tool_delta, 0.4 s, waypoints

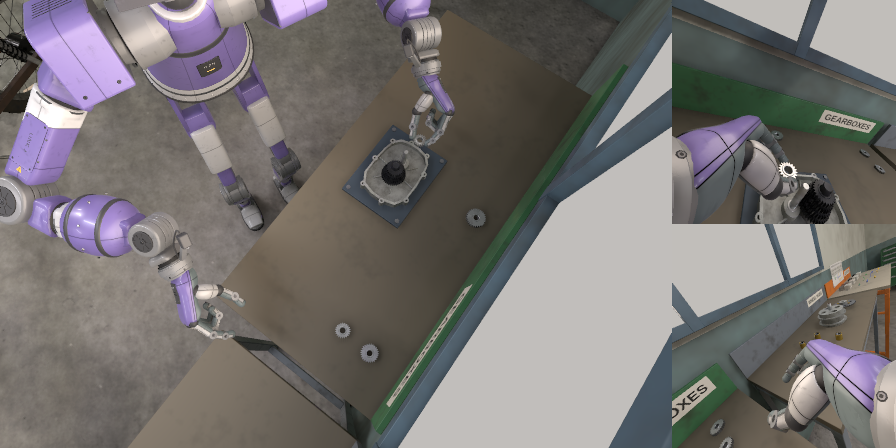R -208 920 66, 79 57 -22, -27 0 -96, 30, tips 15 16 124, 15 77 126, 7 44 74, -10 40 66. L 190 964 477, -39 61 -69, -87 -1 49, 11, tips 16 -28 125, 15 -65 126, 7 -44 66, -10 -42 59. Base. Camera 1081, -1 96 27, 100 1 0

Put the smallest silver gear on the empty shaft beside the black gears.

R500500500500500500499t500500500m500500500r500500500 L514516530500500500489t501494499i501506499m500500500r500500500
